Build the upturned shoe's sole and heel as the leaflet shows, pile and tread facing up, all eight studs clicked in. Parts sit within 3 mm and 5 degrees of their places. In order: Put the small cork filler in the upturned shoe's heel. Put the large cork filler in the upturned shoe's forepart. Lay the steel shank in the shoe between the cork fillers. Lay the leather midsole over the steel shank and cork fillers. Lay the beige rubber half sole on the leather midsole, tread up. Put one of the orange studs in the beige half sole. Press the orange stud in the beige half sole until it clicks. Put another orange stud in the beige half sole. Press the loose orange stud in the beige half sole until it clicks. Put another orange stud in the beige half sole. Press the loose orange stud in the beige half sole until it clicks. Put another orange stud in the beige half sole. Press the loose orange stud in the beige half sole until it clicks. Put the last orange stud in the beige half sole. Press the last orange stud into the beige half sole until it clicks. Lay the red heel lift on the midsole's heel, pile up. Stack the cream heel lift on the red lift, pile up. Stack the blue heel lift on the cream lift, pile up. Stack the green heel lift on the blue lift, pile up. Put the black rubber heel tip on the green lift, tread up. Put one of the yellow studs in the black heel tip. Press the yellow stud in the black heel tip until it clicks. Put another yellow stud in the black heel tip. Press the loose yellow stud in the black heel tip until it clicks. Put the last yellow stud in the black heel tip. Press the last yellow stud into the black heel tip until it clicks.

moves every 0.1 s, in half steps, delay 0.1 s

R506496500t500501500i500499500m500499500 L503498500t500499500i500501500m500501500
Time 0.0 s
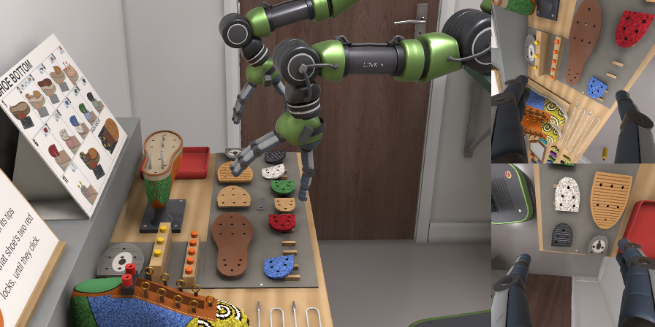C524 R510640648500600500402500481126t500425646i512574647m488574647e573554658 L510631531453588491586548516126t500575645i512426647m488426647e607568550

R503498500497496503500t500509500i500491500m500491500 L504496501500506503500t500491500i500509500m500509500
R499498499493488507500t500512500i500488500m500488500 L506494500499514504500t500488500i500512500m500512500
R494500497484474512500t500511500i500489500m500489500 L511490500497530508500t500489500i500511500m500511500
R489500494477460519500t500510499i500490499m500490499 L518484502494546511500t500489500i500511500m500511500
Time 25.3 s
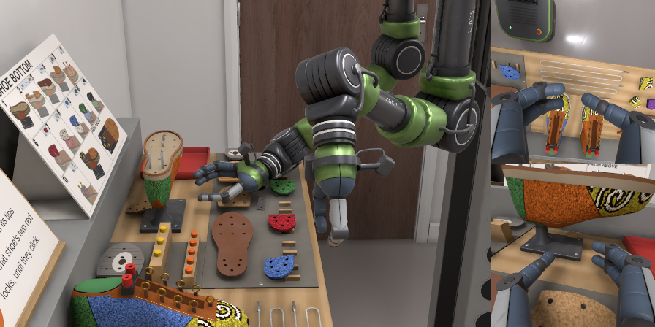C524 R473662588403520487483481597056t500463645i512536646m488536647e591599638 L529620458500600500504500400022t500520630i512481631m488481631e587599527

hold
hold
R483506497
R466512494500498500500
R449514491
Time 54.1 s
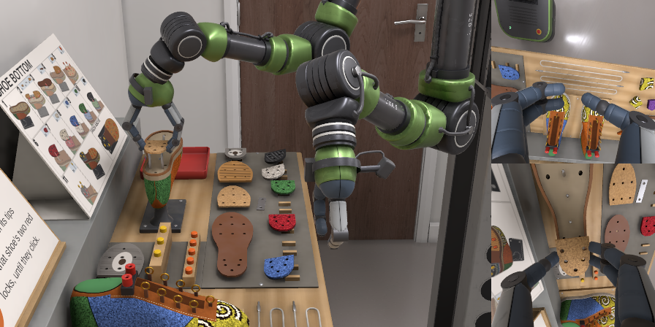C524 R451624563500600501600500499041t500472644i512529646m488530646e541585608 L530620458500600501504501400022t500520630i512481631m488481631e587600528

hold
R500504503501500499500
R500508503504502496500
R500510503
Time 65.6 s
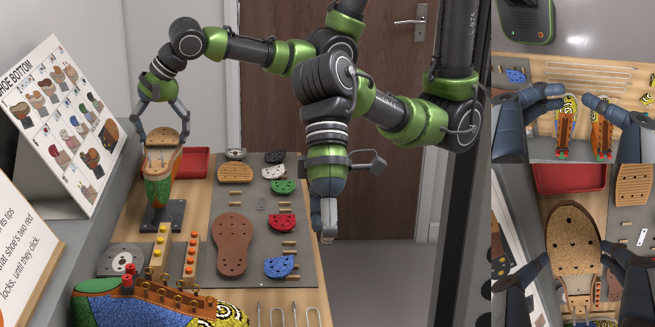C524 R450633597500600501600500501074t500456645i512547647m488547647e548593624 L527622465502600501495502400022t500520630i512481631m488481631e591600530

R514448509500510500500t500493500i500505500m500505500 L462534639507550496500
R529450522500522500500t500494500i500504499m500503499 L461534641509550494500
R545466532500536500500t500496500i500501499m500500499 L462536642509550494500
R557488542500544500500t500499500 L466536644509550494500
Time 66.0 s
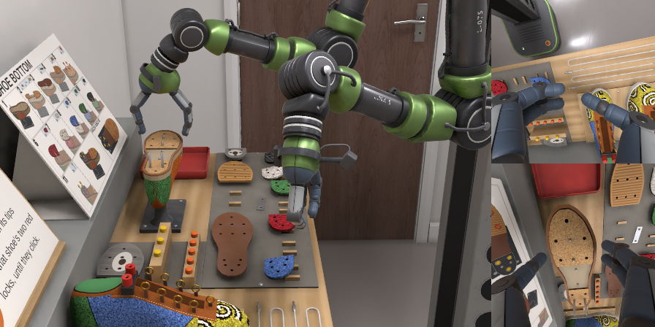C524 R452627598500600501600500497084t500450645i512551647m488551647e549593624 L521627486506600503469505405022t500520630i512481631m488481631e599599531

R561496546500548500500i500499500m500499500 L471536645509550494500
R563500548500550500500 L478536647509552494500
R563500548501550499500 L480536647509552494500
R564500546501550499500 L488536648510552496500
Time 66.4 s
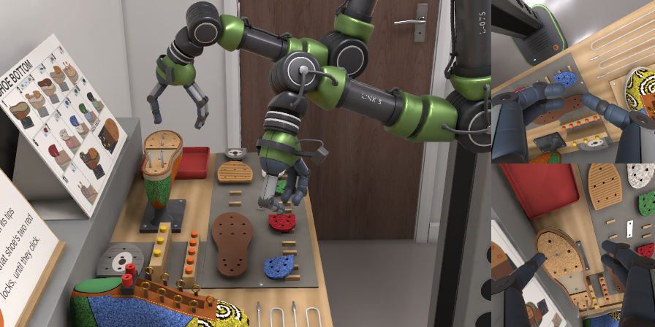C524 R461626605500600500596500472085t500449645i512550646m488550646e556596626 L515633509511599504444510417022t500520630i512481631m488481631e602599526

R564500546501550499500 L493536648511550495500
R564502546501550501500 L499536648510550493500
R564502546501550501500 L505536649510550493500
R563500548500550500500 L507536649509552494500
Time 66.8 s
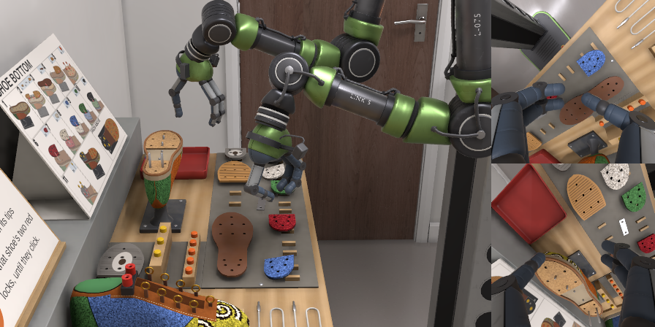C524 R470626612500600500584500446085t500449645i512550647m488550646e563598628 L513639532515599505424515437022t500520630i512481631m488481631e600599521

R564500552500550500500 L510536649509552494500
R570496563500550500500 L513536649509550494500
R574494579501550499500 L516536649510550493500
R578488598501546499500 L516536649510550493500
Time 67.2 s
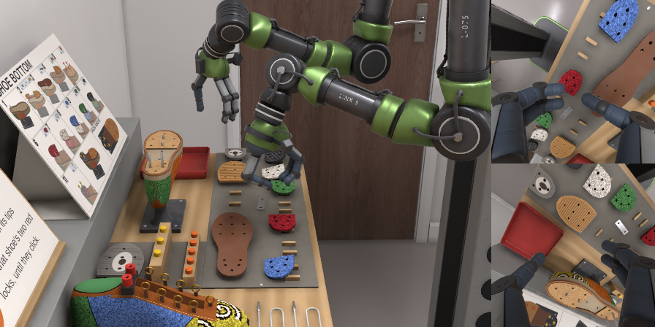C524 R480626621499600500567500425085t500449645i512550647m488550646e570599631 L514645556520598503410520461022t500520630i512481631m488481631e594600520

R577482612501540499500 L516540646510550493500
R576478619500534500500 L513558629509546494500
R573476624500532500500 L511578606507538496500
R571476626501530499500 L509584569506526497500
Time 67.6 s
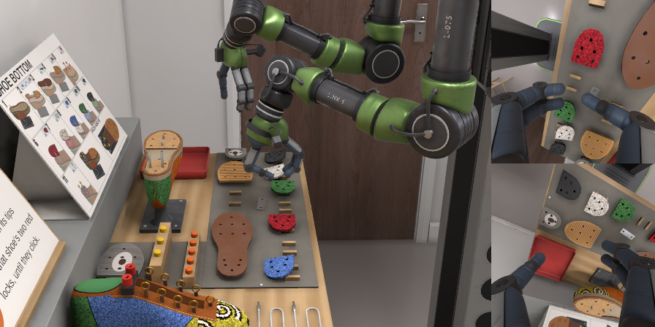C524 R492624637500600500547500412085t500449645i512550647m488550646e580600635 L516652578524597501404524487022t500520630i512481631m488481631e585600524

R571476626501528499500 L505576537504516499500
R573478624501528499500 L501550513
R571476623503528500500
R573476624503528500500
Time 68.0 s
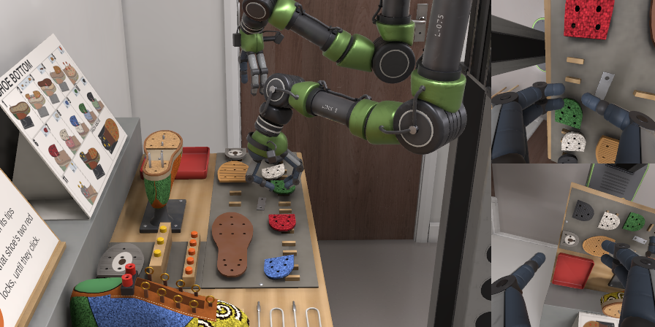C524 R503621658500600499532499405085t500449645i512550647m488550646e587600635 L517664587526597499403526500022t500520630i512481631m488481631e582600527

R571476626503528500500
R570476627501528499500
R570476627501528499500 L503500500
R567476624501526499500
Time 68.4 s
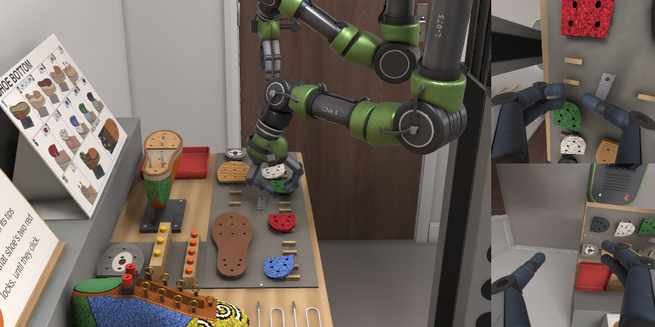C524 R514617678499600499517500401085t500449645i512550647m488550646e589600633 L517665587526597500403526500022t500520630i512481631m488481631e582600527

R567476619503526500500
R558480600503522500500
R545484576503516500500
R527490546501510499500
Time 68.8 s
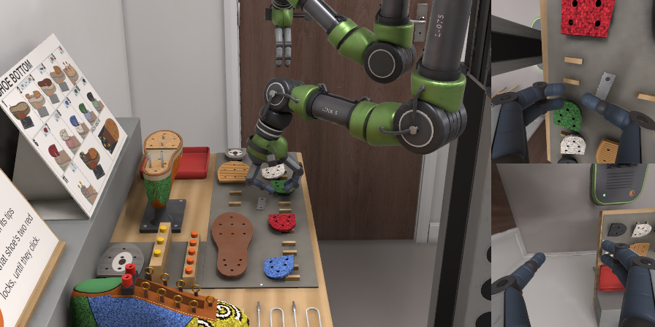C524 R524614697499600499502499400085t500449645i512550647m488550646e585600634 L517665587526597500403526500022t500520630i512481631m488481631e582600527

R514494523
hold
hold
hold
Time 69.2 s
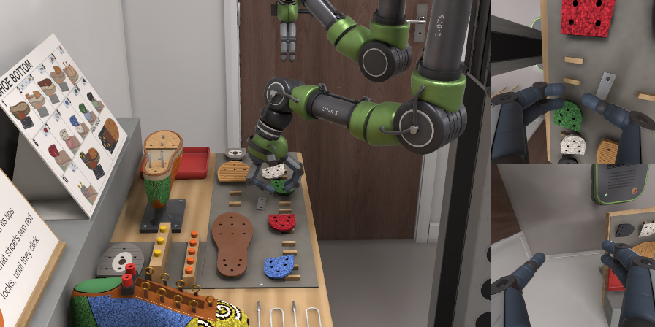C524 R527613703500600499498499400085t500449645i512550647m488550646e583600636 L517665587526597500403526500022t500520630i512481631m488481631e582600527

hold
hold
hold
R501498496 L500500497
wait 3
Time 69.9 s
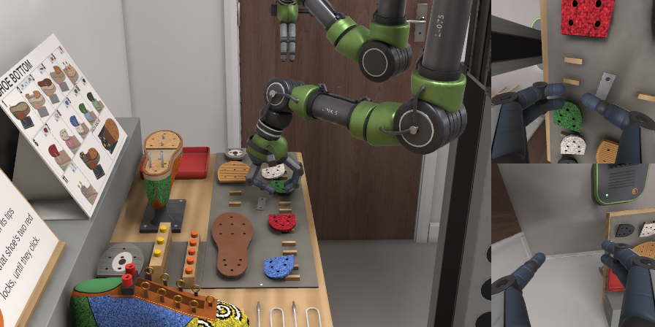C524 R527613703500600500498500400085t500449645i512550647m488550646e583600636 L517665587526597500403526500022t500520630i512481631m488481631e582600527

L501498499
hold
L501500499
L503516497501500499500
L503530497
L500538497
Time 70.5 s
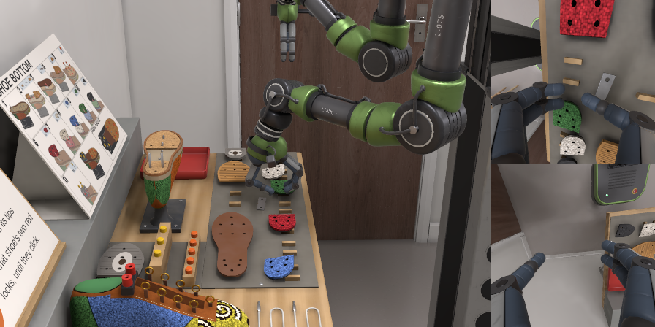C524 R527612702500600500498500400085t500449645i512550647m488550646e583600636 L517666587526597500403526500022t500520630i512481631m488481631e582600527

L496534499
L484524498
L475512500
L469504499
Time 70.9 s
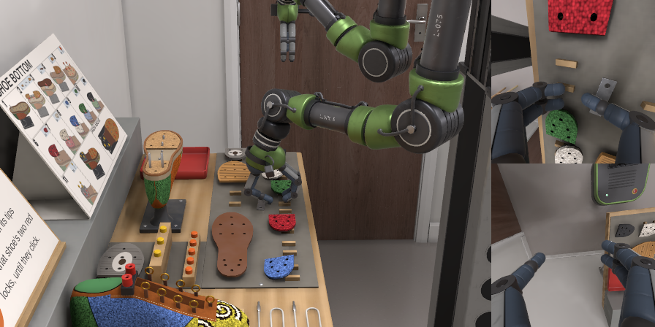C524 R527612702500600500498500400085t500449645i512550647m488550646e583600636 L516672587527596500404527500022t500520630i512481631m488481631e581600528

L466498499
R501498499 L476488498500502506500
L482476498500504511500
L484476498501508518500
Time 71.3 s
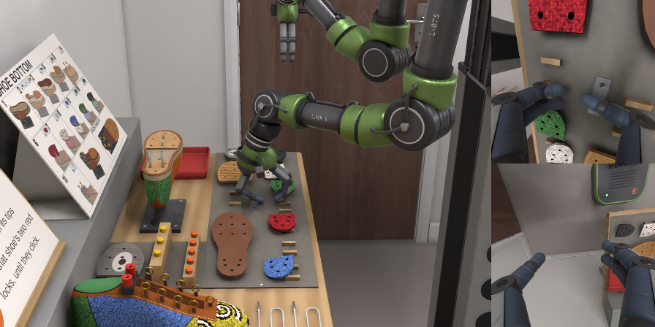C524 R527613702500600500498500400085t500449645i512550647m488550646e583600636 L511671587525597500403525501022t500520630i512481631m488481631e578600531

L483482500501510524500
L479490498502512528500
L476492498502512528500
L476494498504512527500
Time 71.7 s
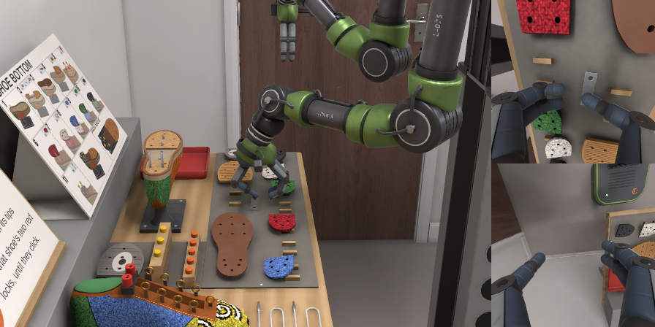C524 R527612702500600500498500400085t500449645i512550647m488550646e583600636 L507669587513599500401513506022t500520630i512481631m488481631e580600529

L479494498502510523500
L487498498501508516500
hold
hold
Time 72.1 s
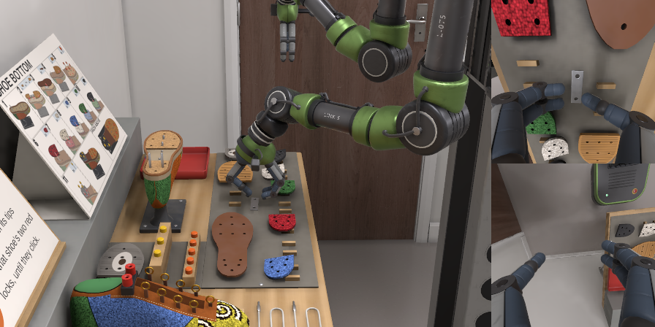C524 R527612702500600500498500400085t500449645i512550647m488550646e583600636 L504668587501600500401501511022t500520630i512481631m488481631e583600526

hold
hold
L499506499501494501500
L497512500501488501500
L497526500500486503500
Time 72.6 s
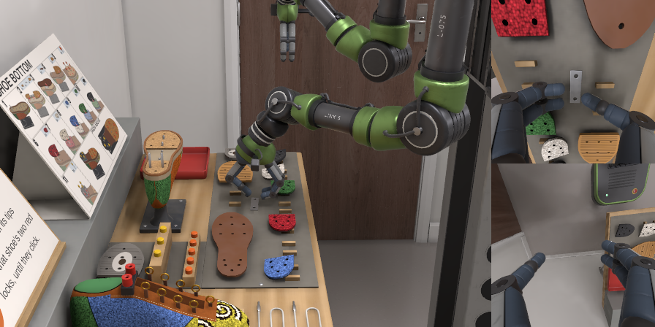C524 R527612702500600500498500400085t500449645i512550647m488550646e583600636 L503668587500600500401500512022t500520630i512481631m488481631e583600526

L497532500
L500528500
L501516499500498500500
hold
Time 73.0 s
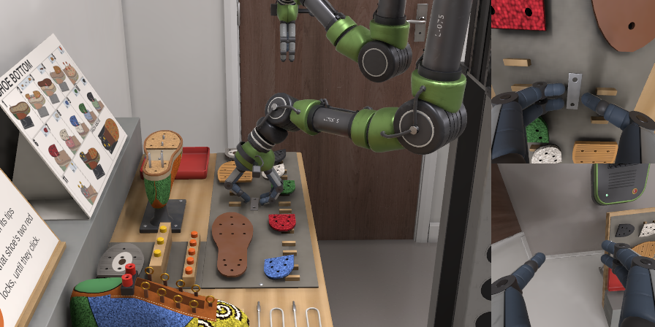C524 R527612702500600500498500400085t500449645i512550647m488550646e583600636 L503673587499600500400499505022t500520630i512481631m488481631e582600527

hold
hold
Lt500495500i500505500m500505500
hold
Lt500495500i500505500m500505500
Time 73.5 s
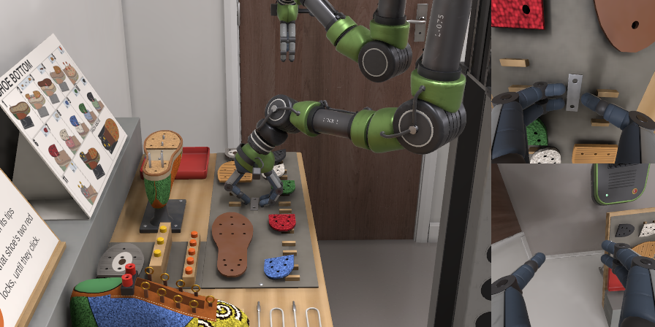C524 R527612702500600500498500400085t500449645i512550647m488550646e583600636 L503673587499600500400499505018t500518629i512483631m488483631e582600528

Lt500495501i500505500m500505500
Lt500496501i500505500m500505500
Lt500495501i500502500m500505500
Lt500499499i500501499m500501499
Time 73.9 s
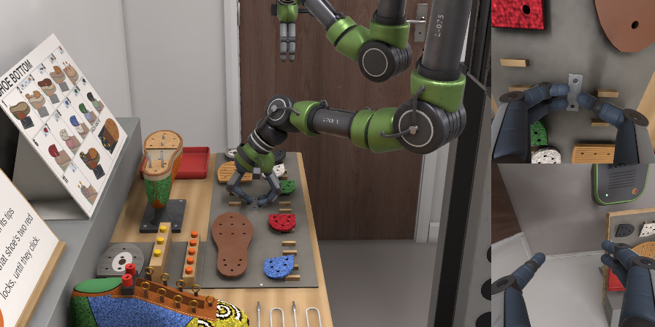C524 R527612702500600500498500400085t500449645i512550647m488550646e583600636 L503673587499600500400499505009t500513630i512487632m488487632e582600528

Lt500498497i500503497m500503497
L503498497t500497497i500504497
L503486497t500495498i500505498m500505498
L501476499t500495498m500505498
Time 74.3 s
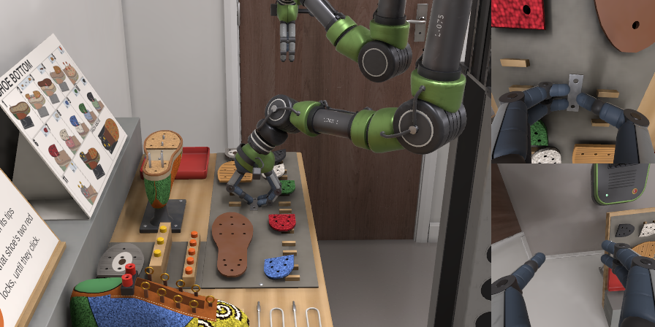C524 R527613702500600500498500400085t500449645i512550647m488550646e583600636 L503673587500600500400500505008t500513629i512487630m488487631e582600528

L501470499
L501474499t500494497
L501482499
hold
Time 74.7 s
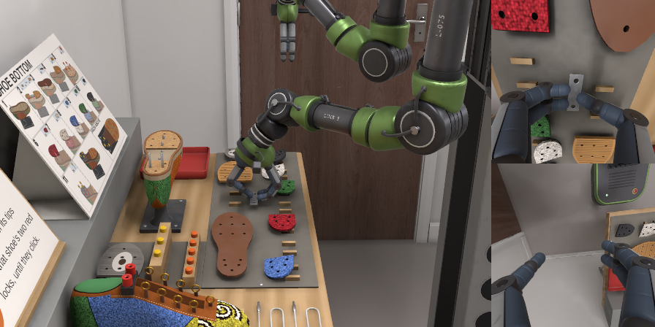C524 R527612702500600500498500400085t500449645i512550647m488550646e583600636 L503669587500600500400500505008t500513629i512488631m488488631e582600527

hold
hold
L496468496
L489438494
L473402490500498500500
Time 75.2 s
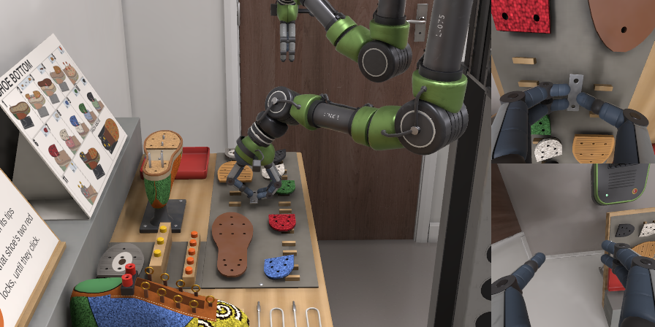C524 R527612702500600500498500400085t500449645i512550647m488550646e583600636 L503668587500600500400500505008t500513629i512488631m488488631e582600527

L461382485500496500500
L448368481501496501500
L441366479501496501500
L431368478500496500500
